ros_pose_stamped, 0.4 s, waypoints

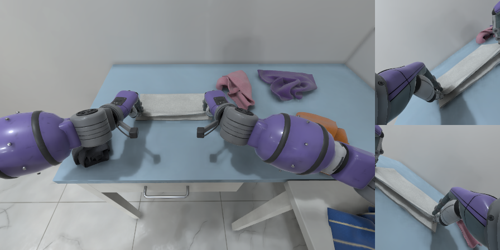R 565 -73 851, 42 6 -91, 90 14 42, 0, tips 15 42 124, 22 55 126, 3 51 124, -13 47 122. L 562 171 853, 42 -6 -90, -90 12 -43, 0, tips 15 -37 125, 21 -52 126, 4 -51 126, -13 -47 122. Base. Head 0 52. Camera 175 0 1263, 62 0 -78, 0 -100 0
right_pose: {position: {x: 0.5651, y: -0.0725, z: 0.8510}, orientation: {x: 0.635, y: 0.742, z: 0.163, w: 0.142}}
right_gripper: {position: 0.0000}
right_thumb: {thumb_x: 0.0152, thumb_y: 0.0422, thumb_z: 0.1243}
right_index: {index_x: 0.0223, index_y: 0.0551, index_z: 0.1262}
right_middle: {middle_x: 0.0032, middle_y: 0.0508, middle_z: 0.1245}
right_ring: {ring_x: -0.0129, ring_y: 0.0473, ring_z: 0.1218}
left_pose: {position: {x: 0.5625, y: 0.1708, z: 0.8530}, orientation: {x: -0.643, y: 0.734, z: -0.165, w: 0.142}}
left_gripper: {position: 0.0000}
left_thumb: {thumb_x: 0.0147, thumb_y: -0.0373, thumb_z: 0.1253}
left_index: {index_x: 0.0212, index_y: -0.0520, index_z: 0.1261}
left_middle: {middle_x: 0.0044, middle_y: -0.0507, middle_z: 0.1257}
left_ring: {ring_x: -0.0127, ring_y: -0.0468, ring_z: 0.1218}
base: {forward: 0.0000, left: 0.0000, turn_left: 0.000}
head: {pan: -0.002, tilt: 0.902}

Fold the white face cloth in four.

right_pose: {position: {x: 0.5571, y: -0.0725, z: 0.8450}, orientation: {x: 0.635, y: 0.742, z: 0.162, w: 0.142}}
right_thumb: {thumb_x: 0.0190, thumb_y: 0.0743, thumb_z: 0.1077}
right_index: {index_x: 0.0192, index_y: 0.0343, index_z: 0.1169}
right_middle: {middle_x: 0.0045, middle_y: 0.0424, middle_z: 0.1199}
right_ring: {ring_x: -0.0129, ring_y: 0.0475, ring_z: 0.1217}
left_pose: {position: {x: 0.5545, y: 0.1708, z: 0.8470}, orientation: {x: -0.643, y: 0.734, z: -0.165, w: 0.142}}
left_thumb: {thumb_x: 0.0191, thumb_y: -0.0733, thumb_z: 0.1074}
left_index: {index_x: 0.0192, index_y: -0.0301, index_z: 0.1161}
left_middle: {middle_x: 0.0048, middle_y: -0.0418, middle_z: 0.1208}
left_ring: {ring_x: -0.0127, ring_y: -0.0475, ring_z: 0.1217}
base: {forward: 0.0000, left: 0.0005, turn_left: 0.000}
head: {pan: -0.002, tilt: 0.901}
